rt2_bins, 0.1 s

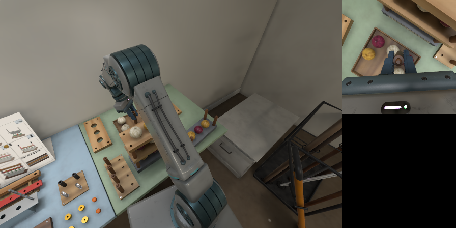R 552 79 198, -22 -26 -94, -76 65 0, 18. Base. Camera -3 118 771, 62 -28 -73, -41 -91 0

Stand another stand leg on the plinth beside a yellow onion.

0 128 112 129 129 129 113 234 128 128 128
